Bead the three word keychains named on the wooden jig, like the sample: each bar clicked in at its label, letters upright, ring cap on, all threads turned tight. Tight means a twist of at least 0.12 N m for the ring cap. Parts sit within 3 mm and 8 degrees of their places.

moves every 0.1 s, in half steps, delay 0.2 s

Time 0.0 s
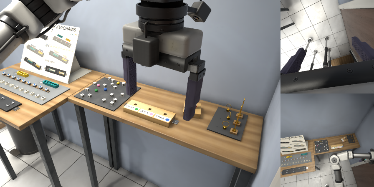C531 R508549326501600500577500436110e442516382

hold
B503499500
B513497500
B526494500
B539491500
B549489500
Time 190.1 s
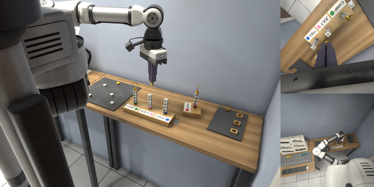C531 R511592426501600500448500586002e420533429

hold
hold
R500508500
R499516498e498518504
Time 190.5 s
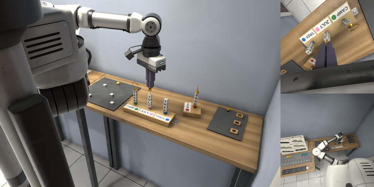C531 R510597426500600500439500580002e420534429

R500518497e498516504
R502516499
R500514500
R500512500
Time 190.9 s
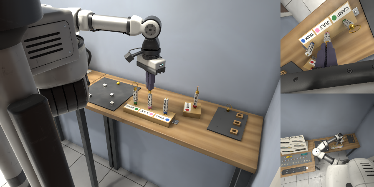C531 R510599426500600500439500580002e419536430

hold
hold
R500506500498544501500
R499506498500590500500
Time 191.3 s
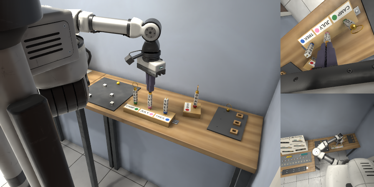C531 R510601426500600501440500580002e420536430

R499504498500614500500
R498504501500618500500
R498504501498618501500
R498504501498616501500
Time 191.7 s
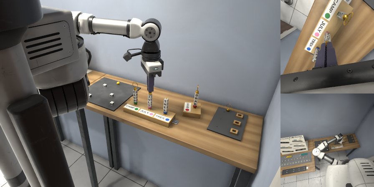C531 R510601426500600501485499599002e419539430

R500504500500616500500
R500502500500618500500
R500502500500618500500
R498502501500616500500
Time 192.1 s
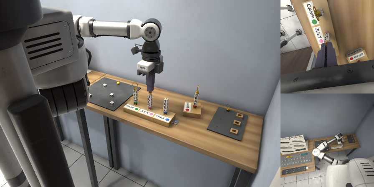C531 R510601426500600500563499578002e419544431

R498502501500616500500
R500502500500618500500e503524503
R500502500500618500500
R500500500500616500500
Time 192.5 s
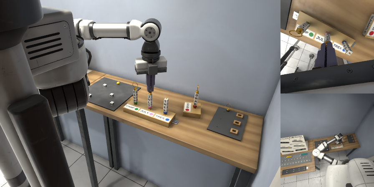C531 R510601426500600500600500507002e419547432

R500500500500616500500
R500500500500616500500
R500500500500616500500
R500500500499608498500
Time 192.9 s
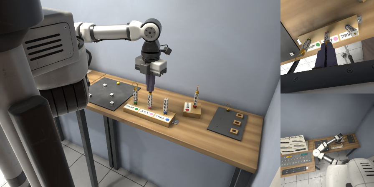C531 R510601426500600500572500431002e420551432

R500500500500570500500
R500500500500528500500
hold
hold
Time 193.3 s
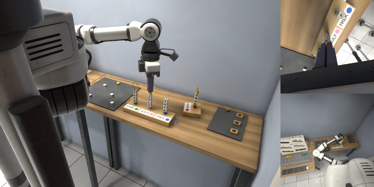C531 R510601426500600500510500401002e420554432

R500500500500500500531
hold
hold
hold
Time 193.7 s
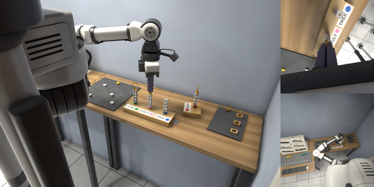C531 R510601426500600500508500400003e420554432

hold
hold
R500500500500492500500
R500500500500454500500
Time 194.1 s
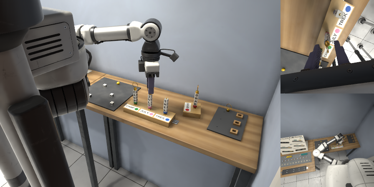C531 R510601426500600500508500400033e420554432

R500500500500412500500
R500500500500388500500e499490498
R500500500500384500500
R500500500498382501500
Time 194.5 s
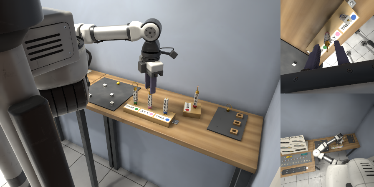C531 R510601426500600501547500412033e420552432

R498498501498382501500
R500500500500384500500e499486498
R500500500500384500500
R500500500500384500500
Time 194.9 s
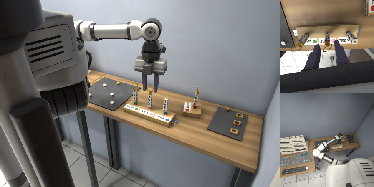C531 R510601426500600500597500476033e420549432

R500500500500382500500
R500500500500382500500
R500500500500384500500e500484497
R500500500498384501500
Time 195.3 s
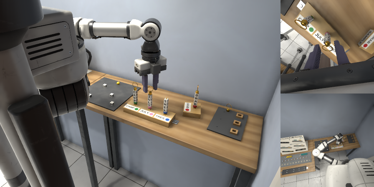C531 R510601426500600500583500556033e419546431

R500500500498384501500
R500500500501382502500
R500500500501382502500
R500500500500384500500
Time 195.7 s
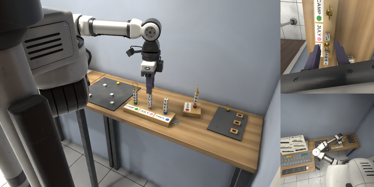C531 R510601426500600500514500599033e419542431

R500500500500384500500e499480496
R500500500500382500500
R500500500500382500500
R500500500500384500500
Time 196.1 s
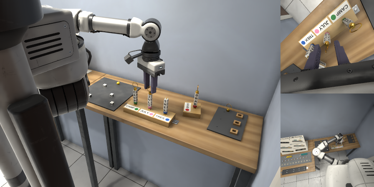C531 R510601426500600500436500577033e419536430

R500500500501384502500
R500500500498382501500
R499500498498382501500e503474492
R500500500500384500500e500504500
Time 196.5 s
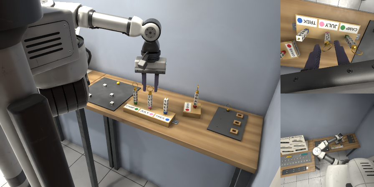C531 R510601426500600500400500504033e420530428

R500500500501384502500e500508503
R500500500500384500500
R500500500500390500500
R500500500498428501500
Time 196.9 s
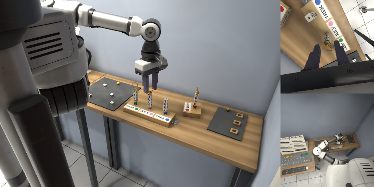C531 R510601426500600500430500429033e420528428

hold
R500500500500496500500
R500498500500500500467
R500498500
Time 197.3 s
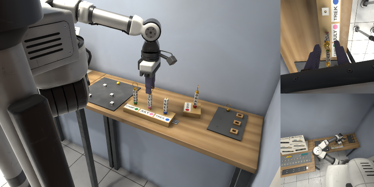C531 R510601426500600500465500406033e421524427

hold
hold
hold
hold
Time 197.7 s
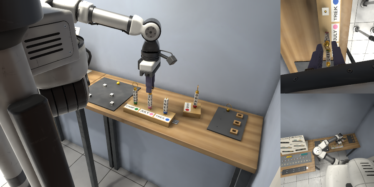C531 R510601426500600500465500406014e421524427

R500500500500508500500
R500500500500546500500
R500500500500590500500e496534511
R500500500500612500500
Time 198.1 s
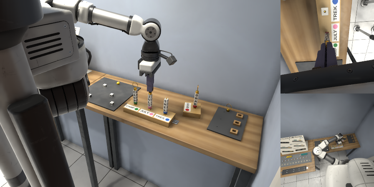C531 R510601426500600500461500408002e421524427

R500500500499616498500
R499500498499618498500
R499500498500618500500
R499500498500616500500
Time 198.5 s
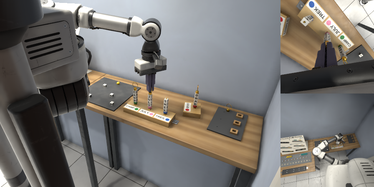C531 R510601426500600500407500463002e420531429

R500500500499616498500
R499500498499616498500
R499500498500618500500
R499500498500618500500
